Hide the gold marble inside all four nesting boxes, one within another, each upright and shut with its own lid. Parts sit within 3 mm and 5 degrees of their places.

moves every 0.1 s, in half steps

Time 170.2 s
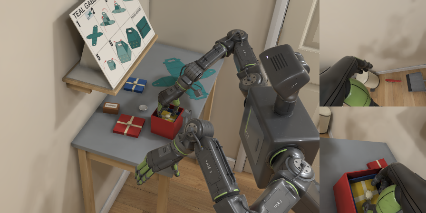C541 R524789572496600500405497469025t515519624i515574625m507543574r490540564l478541557e602736635 L511745452499600500600501508096t515512623i521394624m504394625r487393622l472396602e565723387

Rr500500502
R502494498
R502478498l501499502
R499456504
R492436515500502500500
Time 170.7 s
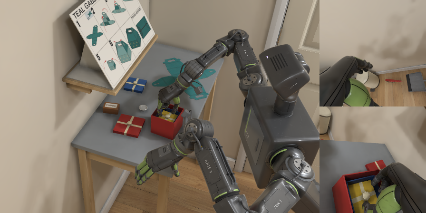C541 R524785573496600500405497469025t515519624i515574625m507543574r490540566l479540559e603735635 L511745452499600500600501508096t515512623i521394624m504394625r487393622l472396602e565723387

R483432534500508500500
R474458559500514500500
R465492580500518498500
R460516587500518498500
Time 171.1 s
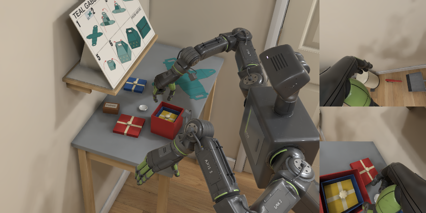C541 R519776585497600500402497478025t515519624i515574625m507543574r490540566l479540560e605733635 L511745452499600500600501507096t515512623i521394624m504394625r487393622l472396602e565723387

R460526587500518500500
R462530588500520500500
R462530586500520500500
R462528584502518500500
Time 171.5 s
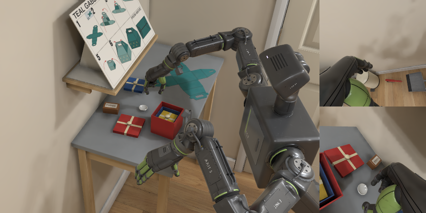C541 R510783604498600500400498492025t515519624i515574625m507543574r490540566l479540560e605733635 L511745452499600500600501508096t515512623i521394624m504394625r487393622l472396602e565723387

R460528585502518500500
R462528586502520502500
R462528584501520504500
R462526586501520504500
